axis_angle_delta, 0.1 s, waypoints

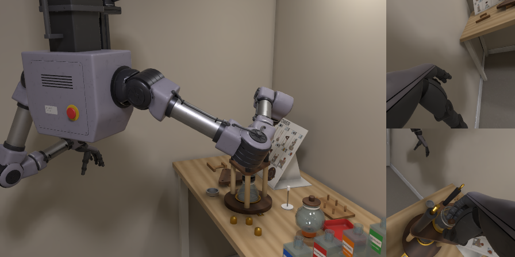R 458 -426 244, 0 0 -100, 50 87 0, 21, tips 15 29 124, 22 65 125, 5 65 125, -11 40 66, -27 38 60. L 333 306 80, 0 -1 -100, -100 0 0, 96, tips 15 12 123, 26 -105 124, 5 -106 125, -16 -106 122, -40 -102 103. Base. Camera -827 -835 706, 85 45 -27, 47 -88 -1

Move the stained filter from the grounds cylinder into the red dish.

right position: 0.2 0.5 0.5; gripper: 0.9; thumb: 0.1 0.8 -0.2; index: 0.0 -0.5 -0.1; middle: 0.0 -0.4 -0.1; ring: 0.0 0.0 -0.3; little: 0.0 0.0 -0.3
left position: 0.0 0.0 0.1; rotation: 0.80 0.30 0.53 0.5
base: 0.0 0.0 0.0
